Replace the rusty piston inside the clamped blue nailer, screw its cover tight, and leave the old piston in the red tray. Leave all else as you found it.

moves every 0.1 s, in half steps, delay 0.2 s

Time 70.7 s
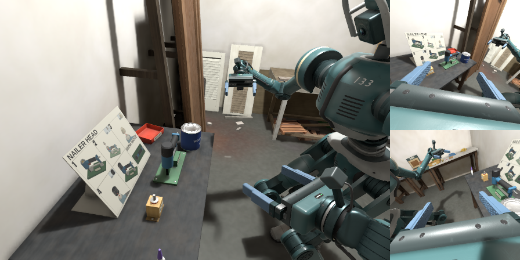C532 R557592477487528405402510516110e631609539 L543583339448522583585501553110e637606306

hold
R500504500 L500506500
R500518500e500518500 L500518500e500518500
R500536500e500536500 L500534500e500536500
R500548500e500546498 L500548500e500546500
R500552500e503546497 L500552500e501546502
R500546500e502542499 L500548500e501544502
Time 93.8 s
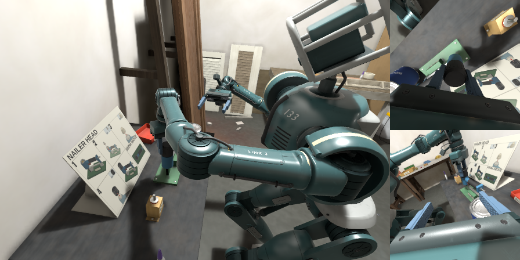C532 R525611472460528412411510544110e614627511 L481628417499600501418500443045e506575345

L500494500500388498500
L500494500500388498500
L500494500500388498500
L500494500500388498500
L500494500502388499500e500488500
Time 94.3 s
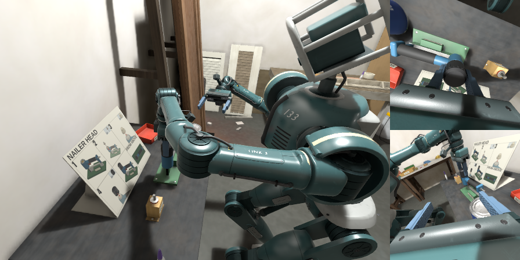C532 R525611472460528412411510544110e614627511 L481628417499600500505500400045e506575345

L500494500502388499500
L500494500502388499500
L500494500502388499500
L500494500502390499500
L500494500502388500500
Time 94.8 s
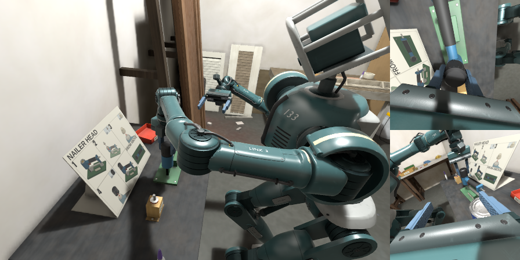C532 R525611472460528412411510544110e614627511 L481627417499600499589500454045e506573346

L500494500504390501500
L500494500504388501500
L500494500502388500500
L500494500502388500500
L500494500502388500500
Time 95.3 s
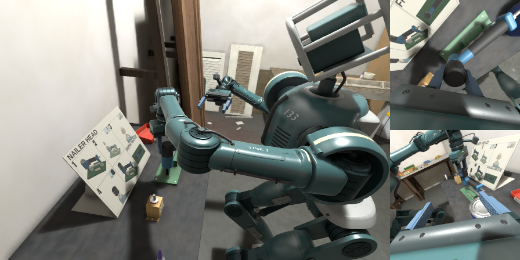C532 R525611473460528412411510544110e614627511 L481627417500600499585500553045e506572346

L500494500501388502500
L500494500501388502500
L500494500501388502500
L500494500501388502500
L500494500501388502500
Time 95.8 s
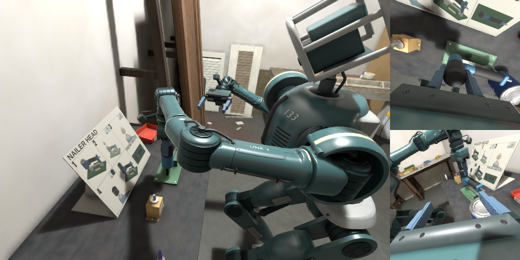C532 R525611472460528412411510544110e614627511 L481627417500600500497500600045e507571346

L500494500500388502500
L500494500500388502500
L500494500500390502500
L500494500500390500500
L500494500500406500500
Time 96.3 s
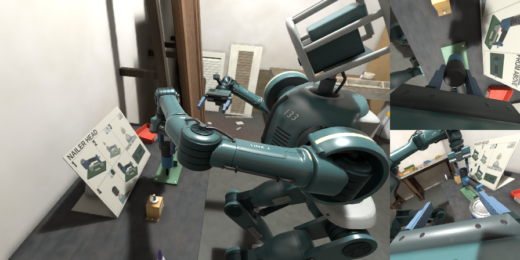C532 R525611472460528412411510544110e614627511 L481627417500600500412500547045e507570346

L500494500500448500500
hold
L500494500500498500500
hold
L500496500500500500514
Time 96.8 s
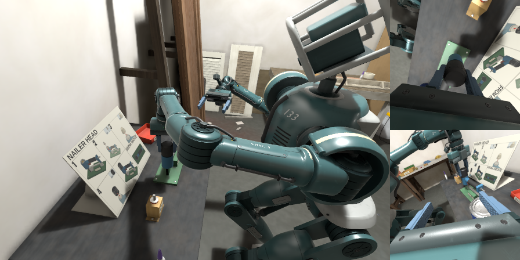C532 R525611472460528412411510544110e614627511 L481627417500600500400500495045e507569346

L500498500
L500504500500516500500
L500506500500560500500
L502504500500596500500
L500500498498610501500
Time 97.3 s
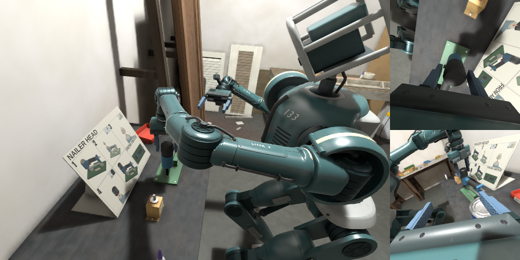C532 R525611472460528412411510544110e614627511 L481627417499600501400499505059e507569346

L500500498500612502500
L500500500500610500500
L500502500500612500500
L501500502500612502500
L500500500500612502500
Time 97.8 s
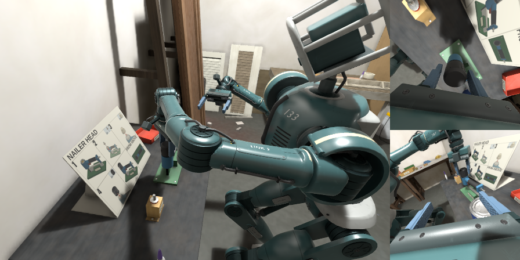C532 R525611472460528412411510544110e614627511 L481627417500600500452500588059e507571345

L500500500500612500500
L500500500500612500500
L500500500500612500500
L500500500500612502500
L500500500500612502500
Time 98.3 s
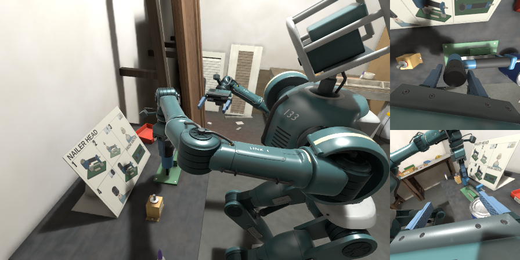C532 R525611472460528412411510544110e614627511 L481627417500600500552500586059e506572346

L500500500500610500500
L500500500500612500500
L500500500500612500500
L500500500500612500500
L500500500500612500500
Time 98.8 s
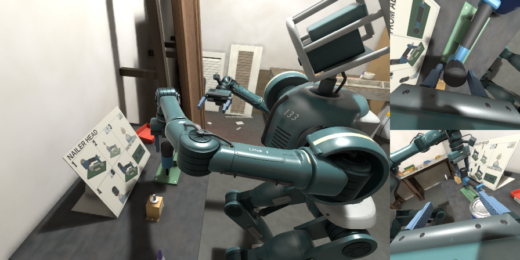C532 R525611472460528412411510544110e614627511 L481627417499600500600501499059e506573345

L500500500500612502500
L500500500500612502500
L500500500500612500500
L500500500500610500500
L500500500500610500500
